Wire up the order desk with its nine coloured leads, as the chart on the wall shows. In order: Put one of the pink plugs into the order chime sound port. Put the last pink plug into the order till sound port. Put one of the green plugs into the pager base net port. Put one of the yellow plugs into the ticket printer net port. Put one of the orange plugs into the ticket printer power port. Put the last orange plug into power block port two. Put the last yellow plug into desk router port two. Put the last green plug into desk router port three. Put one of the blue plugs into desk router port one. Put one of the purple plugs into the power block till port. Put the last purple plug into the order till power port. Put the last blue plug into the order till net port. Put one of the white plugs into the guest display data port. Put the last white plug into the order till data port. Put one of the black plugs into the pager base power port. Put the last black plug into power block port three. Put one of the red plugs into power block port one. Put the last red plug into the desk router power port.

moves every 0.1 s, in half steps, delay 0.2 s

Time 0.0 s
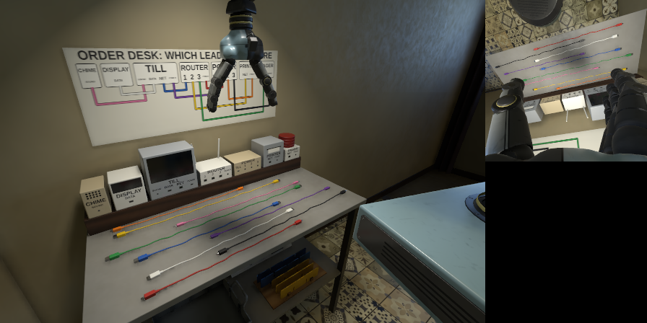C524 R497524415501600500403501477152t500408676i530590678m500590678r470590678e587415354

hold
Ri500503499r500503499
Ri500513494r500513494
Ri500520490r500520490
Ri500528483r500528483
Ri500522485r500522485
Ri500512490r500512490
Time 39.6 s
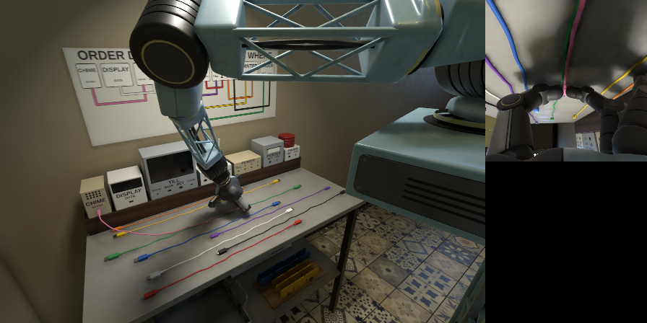C524 R493639452534587535439493579003t500483657i530620661m500509660r470610668e470490353

Rt500512494m500481488
Rm500480487r500496502
hold
Rt500513493m500479486r500498502
hold
Rt500514493i500492506m500478485r500497501
hold
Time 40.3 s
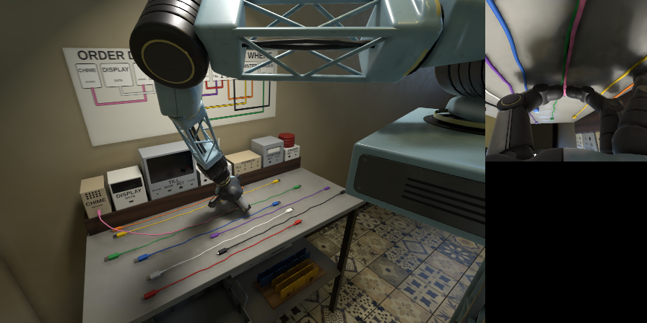C524 R493639452534587535439493579003t500483657i530620661m500509661r470604672e470490353

Rt500515492m500476484r500498501
hold
Rt500516491m500475482r500498501
hold
Rm500473481r500497502
Rt500517490m500473480r500498501
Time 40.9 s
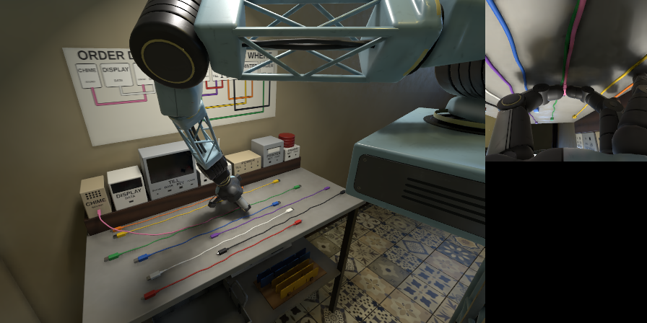C524 R493639452534587535439493579002t500484657i530619661m500510661r470600674e470490353

hold
Rt500518489m500472479r500497501
Ri500506494m500471478r500508496
Ri500512489r500517490
hold
Rr500516489
Ri500499501r500514490
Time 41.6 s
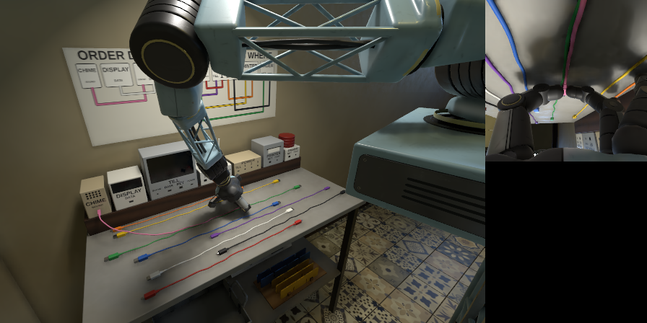C524 R493639452534587535439493579002t500484657i530624657m500510661r470604671e470490353

Ri500496504r500511491
Rr500507494
Ri500497503
hold
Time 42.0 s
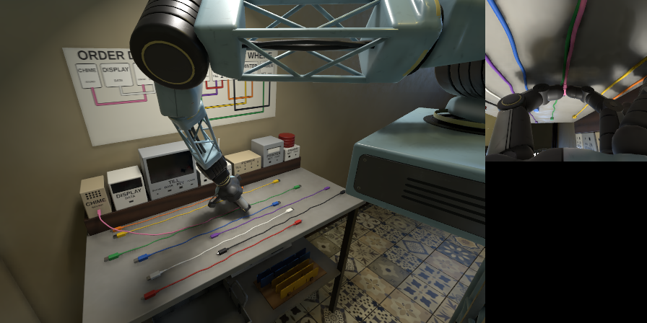C524 R493639452535587534438494579002t500484657i530629653m500510661r470623659e470491353

hold
R504482493
R503454486
R491424479500492500500e503434458
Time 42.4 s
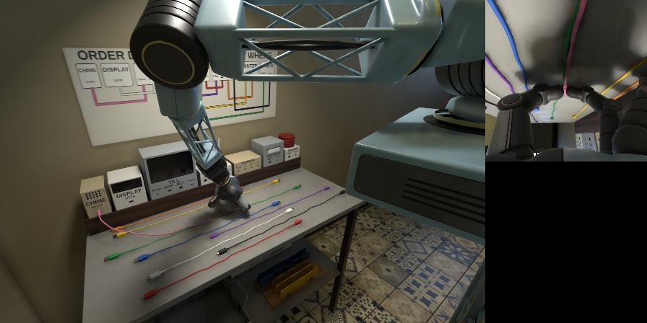C524 R493639451535587534438494579002t500484657i530626656m500510661r470626655e470491353

R477410475500482500500e507420451
R463418472501472498500e511420453
R455434474499466497500e512432459
R449452476499464497500
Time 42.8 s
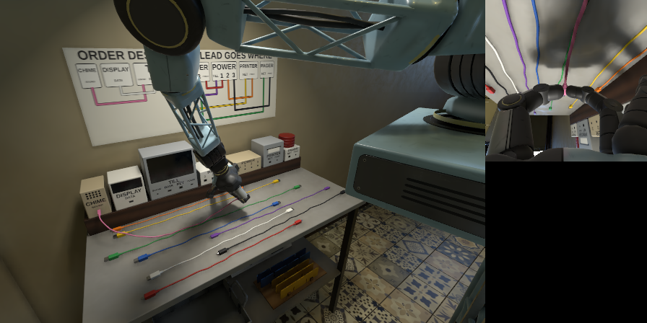C524 R490623447531587537432493573002t500484658i530626656m500510661r470626656e471478346

R447464476498464499500
R446474474500464500500
R450478474500464500500
R451482472501464498500
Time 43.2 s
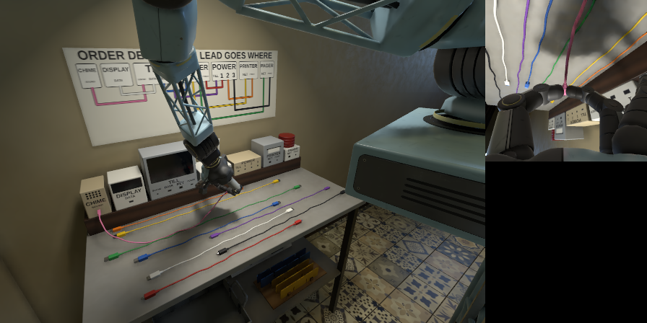C524 R479613442521588543415495552002t500484658i530626656m500510661r470626655e474464340

R451488472499464497500
R451492472498464499500
R453494473500464500500
R454494471500464500500
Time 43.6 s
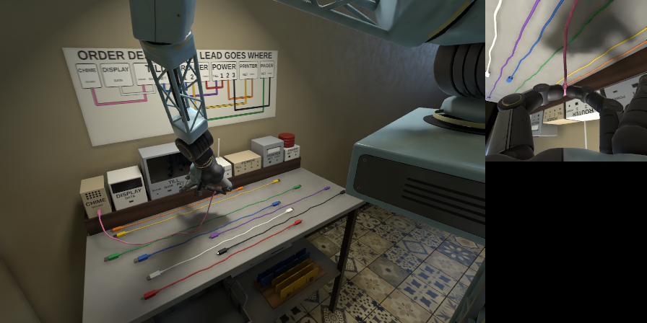C524 R468610436510587547404496527002t500484658i530626656m500510661r470626655e476457336

R453496469500464500500
R451498472500464500500
R451500472498464499500
R449500473498464499500
